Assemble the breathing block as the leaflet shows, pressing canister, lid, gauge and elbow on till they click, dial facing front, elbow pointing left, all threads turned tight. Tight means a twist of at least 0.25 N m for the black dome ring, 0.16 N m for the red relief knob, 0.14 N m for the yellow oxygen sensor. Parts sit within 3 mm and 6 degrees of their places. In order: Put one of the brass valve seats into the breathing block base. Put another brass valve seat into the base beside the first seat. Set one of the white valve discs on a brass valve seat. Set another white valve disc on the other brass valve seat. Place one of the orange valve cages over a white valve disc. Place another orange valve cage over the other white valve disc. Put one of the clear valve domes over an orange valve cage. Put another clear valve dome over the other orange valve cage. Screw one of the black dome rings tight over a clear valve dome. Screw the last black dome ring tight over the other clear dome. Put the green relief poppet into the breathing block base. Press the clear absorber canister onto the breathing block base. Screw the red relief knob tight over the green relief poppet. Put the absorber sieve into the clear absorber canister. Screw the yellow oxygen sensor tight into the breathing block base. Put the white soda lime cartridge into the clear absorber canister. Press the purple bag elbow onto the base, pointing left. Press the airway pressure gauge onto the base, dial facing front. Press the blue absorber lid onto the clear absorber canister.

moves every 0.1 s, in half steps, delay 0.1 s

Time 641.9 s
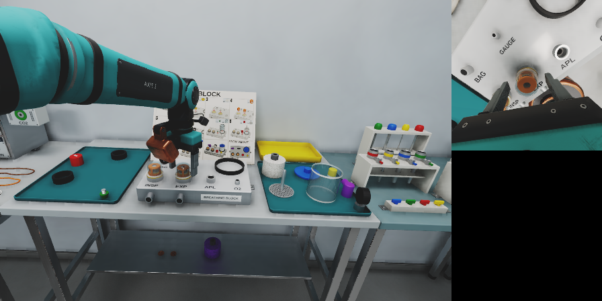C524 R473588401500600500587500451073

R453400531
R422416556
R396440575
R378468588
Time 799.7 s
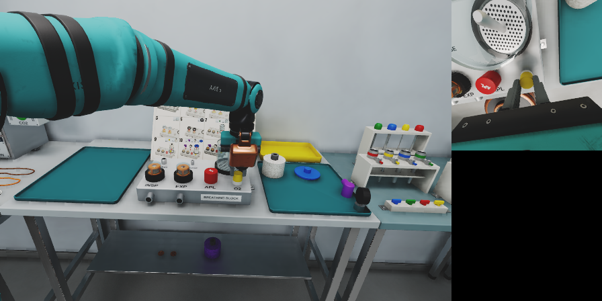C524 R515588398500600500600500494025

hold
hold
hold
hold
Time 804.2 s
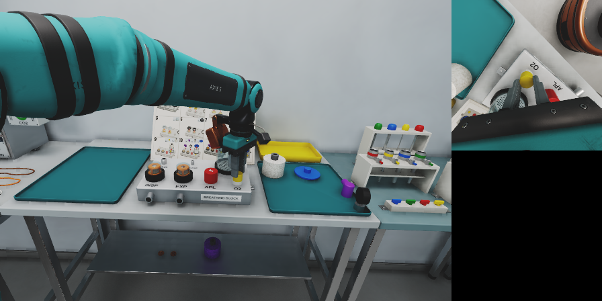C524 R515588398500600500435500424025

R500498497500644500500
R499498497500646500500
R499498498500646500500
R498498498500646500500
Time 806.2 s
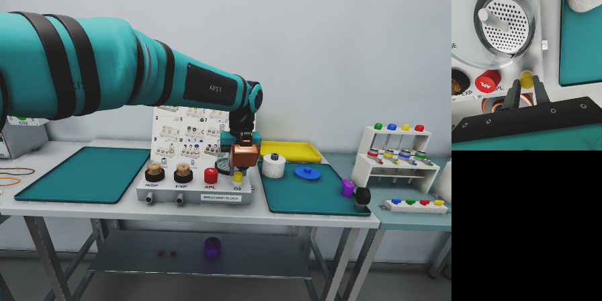C524 R515588398500600500600500502027

hold
hold
hold
R498498496502504500517
hold
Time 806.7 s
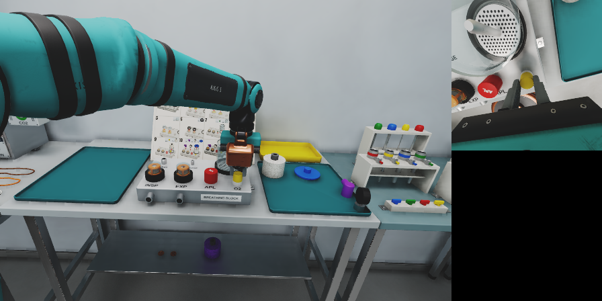C524 R515588398500600500600500492027

hold
hold
R500478500
R502448502
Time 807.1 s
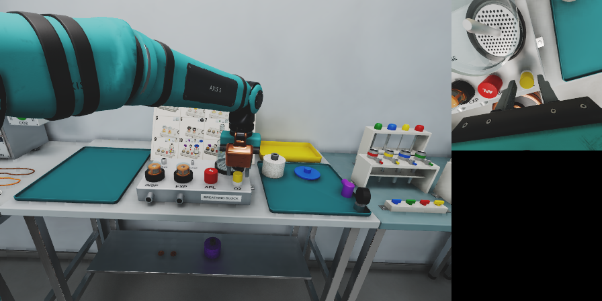C524 R515588398500600500600500491044

R513412513
R531386531
R554386557
R576404581
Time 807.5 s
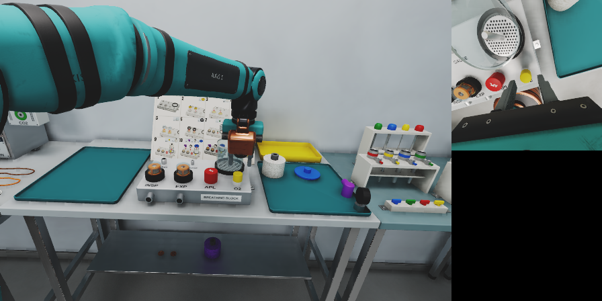C524 R517578400500600500600500491044

R594434600
R605464613
R610492616
R610520616
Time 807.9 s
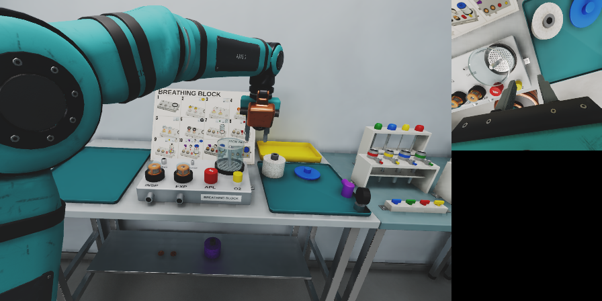C524 R531565415500600500600500491044

R598550603
R578580583
R554592557
R529586531
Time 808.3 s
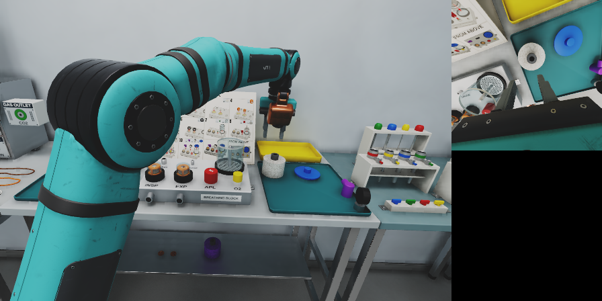C524 R547571432500600500600500491044

R513562513
R504534504
hold
hold
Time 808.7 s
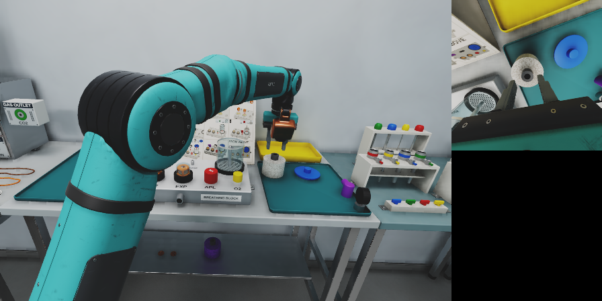C524 R551583436500600500600500491044

hold
hold
R500512496
R500528496
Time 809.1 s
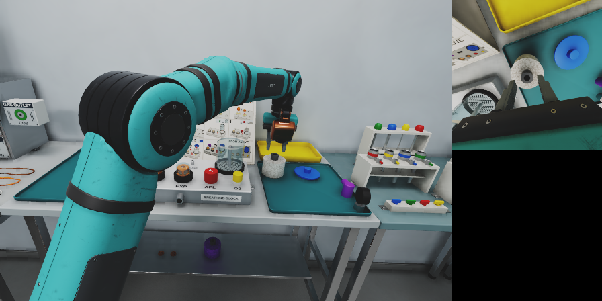C524 R551584437500600500600500491044

R500540496
R500540498
R500528498
hold
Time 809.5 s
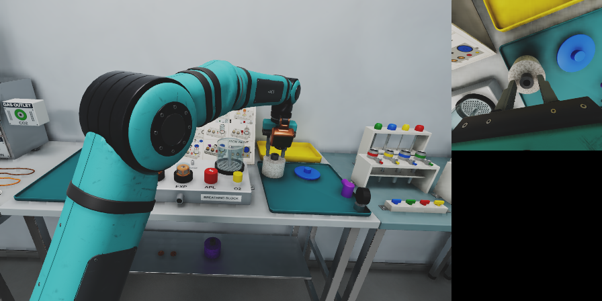C524 R551590436500600500600500491044

hold
hold
hold
R498496498500500500480
hold
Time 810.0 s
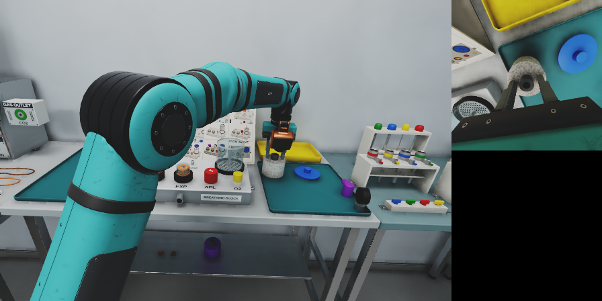C524 R551591436500600500600500491044

hold
hold
R498482498
R498454498500500500496
R498414498
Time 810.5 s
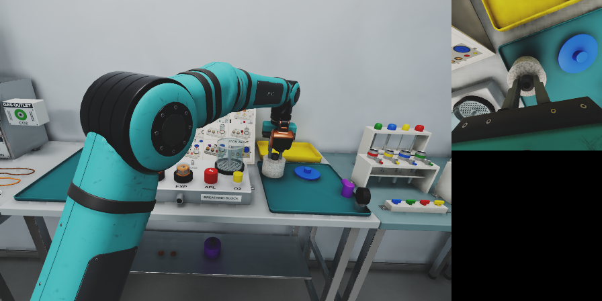C524 R551591436500600500600500491027

R500378496
R491354495
R481346492
R456354484
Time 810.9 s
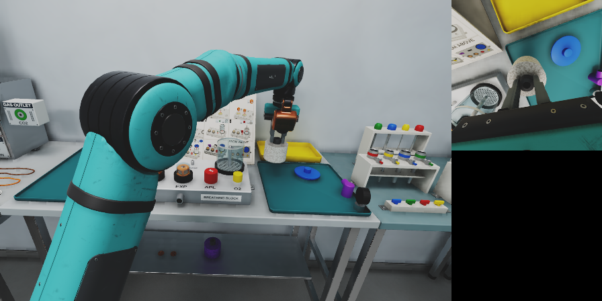C524 R551572436500600500600500491027

R427374475
R404406467
R396436466
R400466465
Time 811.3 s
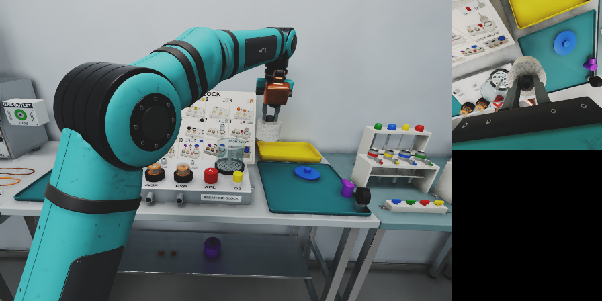C524 R539554433500600500600500491027

R402484467
R400494465
R390500462
R394504464
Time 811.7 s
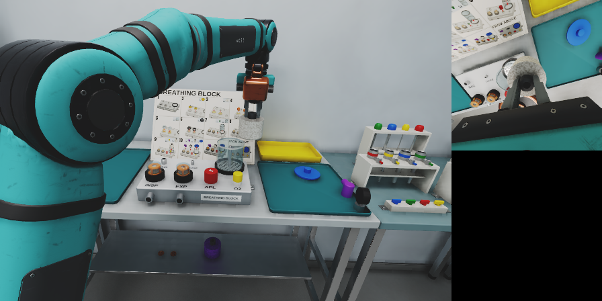C524 R523551428500600500600500491027

R413512470
R442512479
R469508489
R487500493
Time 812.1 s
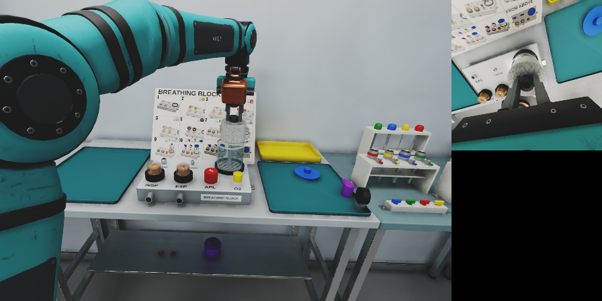C524 R510554424500600500600500491027

hold
hold
R500508496
R498522496
R498542496
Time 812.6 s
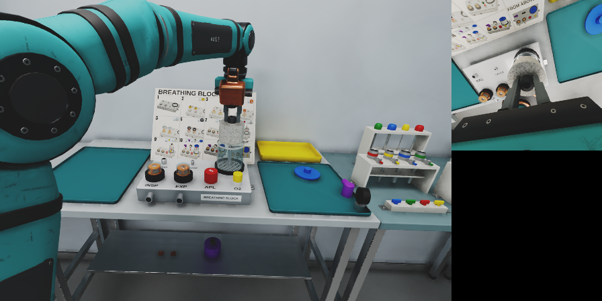C524 R509554423500600500600500491027

R498554496
R500564498
R500568498
R500568498
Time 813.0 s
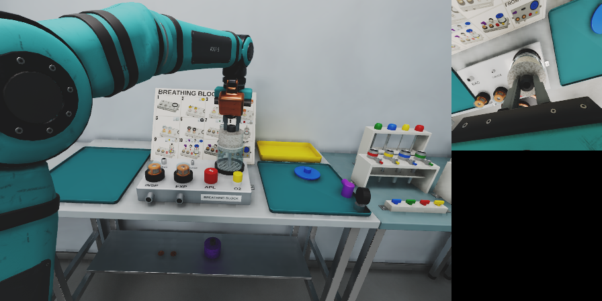C524 R509563423500600500600500491027

R498564496
R498556496
R498544496
R500528498
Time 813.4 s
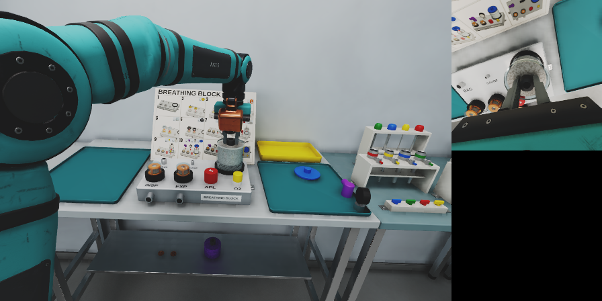C524 R509574423500600500600500491027

hold
hold
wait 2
R498498496
R498498496500500500519
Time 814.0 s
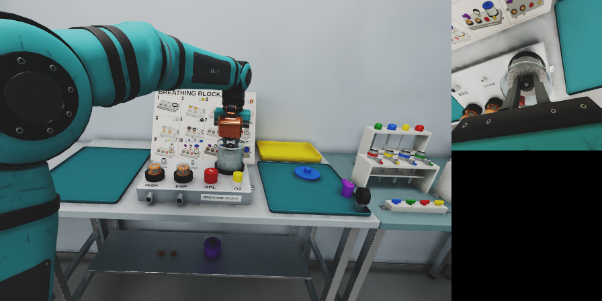C524 R509578423500600500600500491027

hold
hold
R500498498
R500480498
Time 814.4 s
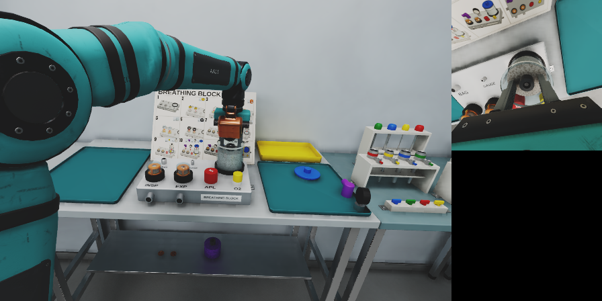C524 R509578423500600500600500491046

R500450498
R502418498
R510396495
R535398491
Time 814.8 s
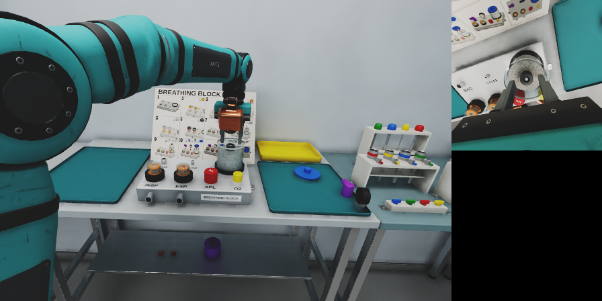C524 R510571423500600500600500491046

R573416483
R610446478
R638472473
R652488470
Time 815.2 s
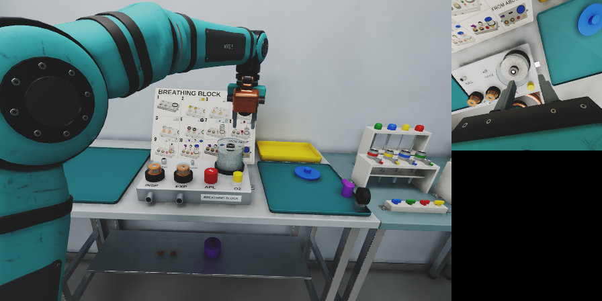C524 R522558421500600500600500491046

R658494467
R659496465
R659496465500502498500
R660498467
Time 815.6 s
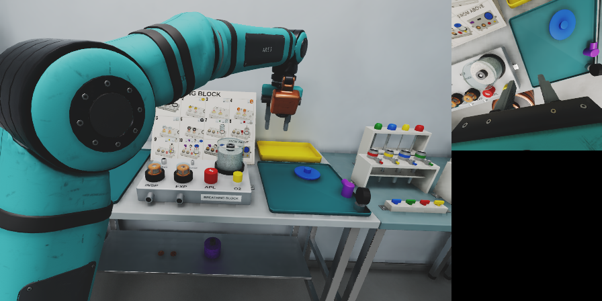C524 R547557416499600500600501491046

R660498467
R659498466
R661498466
R660498468
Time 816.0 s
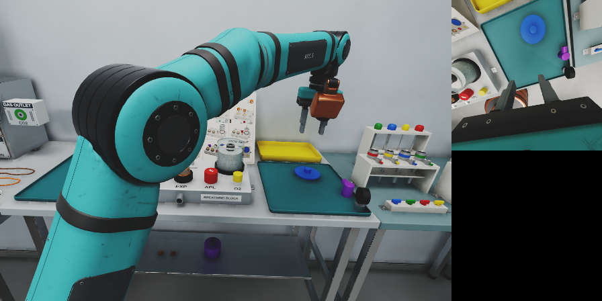C524 R573557411500600500600500490046

R656498468
R640510470
R616532474
R584568479
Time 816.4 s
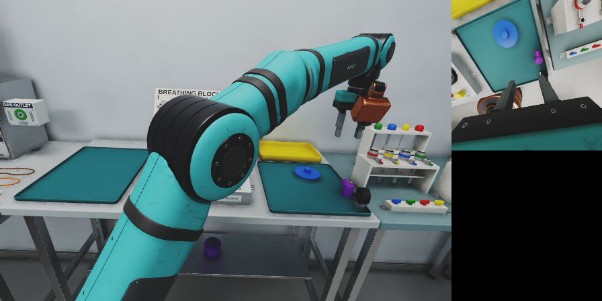C524 R598558407500600500600500490046

R551606487
R525632493
R510642495
R502628496
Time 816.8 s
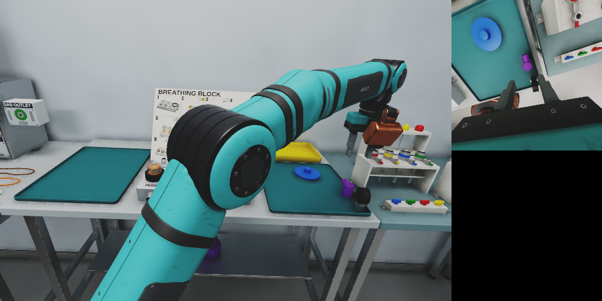C524 R606575405500600500600500490046

R498602496
R498566496
R498534498
hold
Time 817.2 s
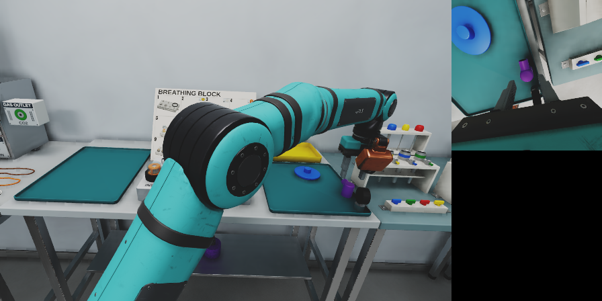C524 R607592405500600500600500490046

hold
hold
hold
R500512498
R498526496
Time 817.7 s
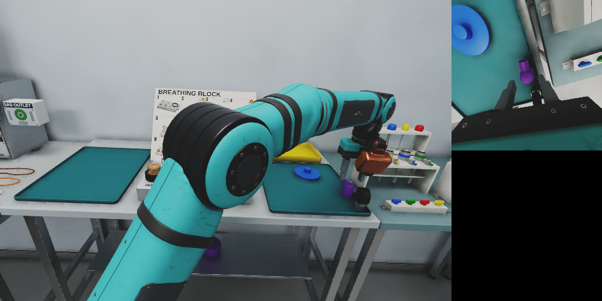C524 R607593405500600500599500490046

R498540496
R498544496
R500542498
R500538498
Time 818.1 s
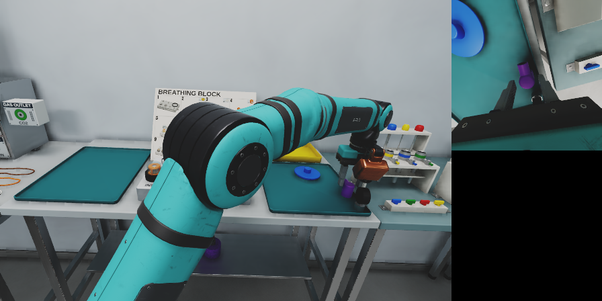C524 R607599405500600500599500490046

R500526498
hold
hold
hold
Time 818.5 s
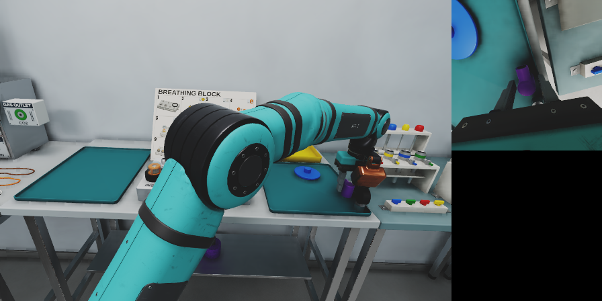C524 R607604405500600500599500490046

hold
R498496498500500500460
R498496498500500500460
R498496498500500500464
hold
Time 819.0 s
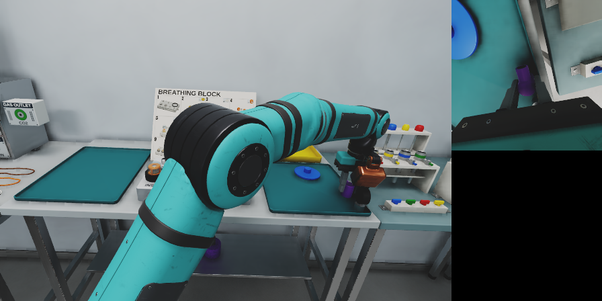C524 R607604405500600500599500490031

R500478498
R500448498
R498406498
R498370498
R484350500500494500500
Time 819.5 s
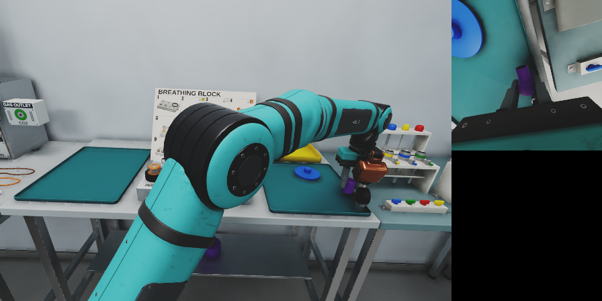C524 R607598405500600500599500490031

R460346502500488500500
R426362507500478500500
R391386513500468500500
R365420517500458500500
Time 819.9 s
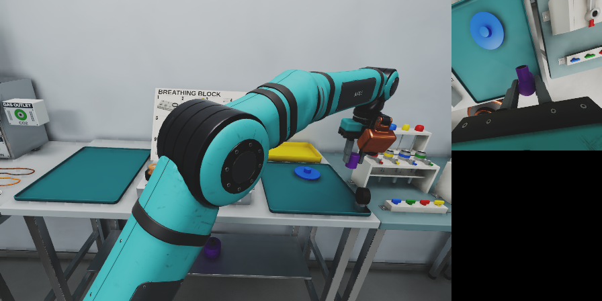C524 R602575405500600500600500495031

R348446518500452500500
R339470519500450502500
R336484519500450502500
R335492520502450502500
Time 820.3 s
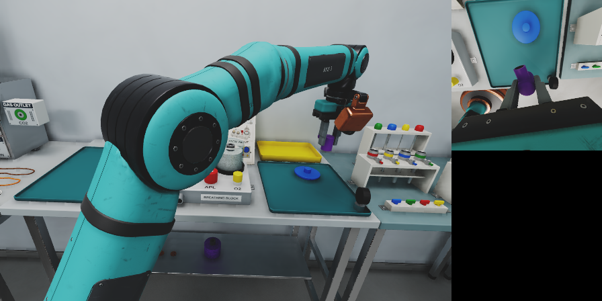C524 R579564409500600499598500520030

R335496521502450501500
R334496520502448501500
R334496520500448500500
R333496521500448500500
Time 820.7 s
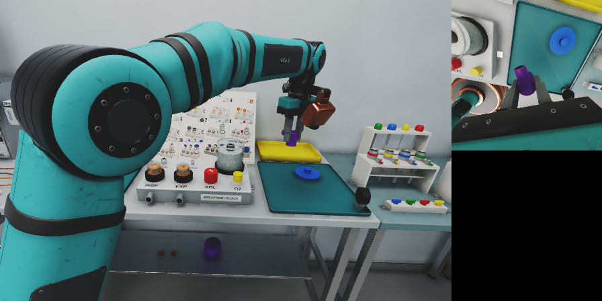C524 R553564412500600500589500547030

R334496521500450500500
R333496519502450501500
R334496520500450503500
R333496520500448503500
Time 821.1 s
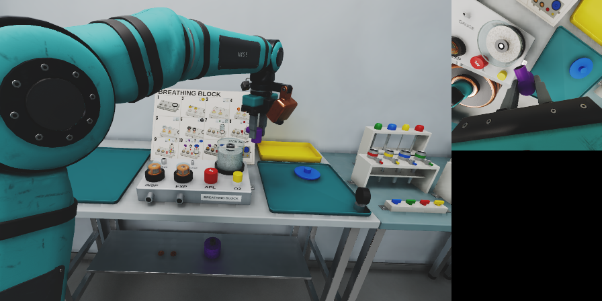C524 R526564416501600500572500570030

R333496521501448501500
R333496520501448502500
R333496519501450502500
R334498519500450500500
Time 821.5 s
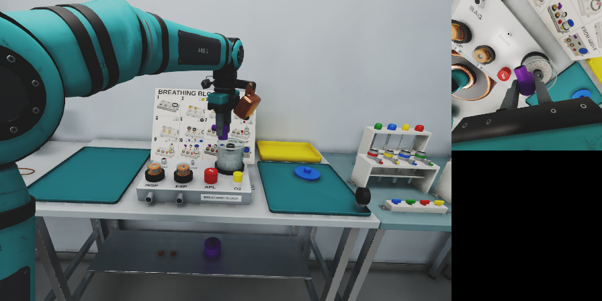C524 R499564420500600500549500587030

R336500522500450500500
R338512520501450502500
R345534519501452502500
R364564517500458502500
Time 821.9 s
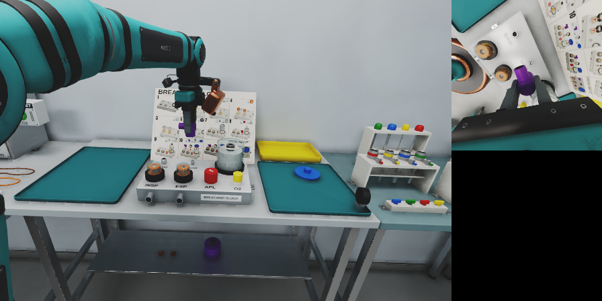C524 R473564423501600500522500597030

R395594513500468502500
R431604509500478502500
R462594504
R482566500
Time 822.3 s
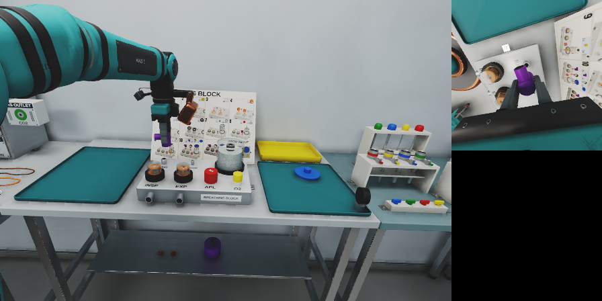C524 R454577426500600500502500600030

R492536498
hold
hold
hold
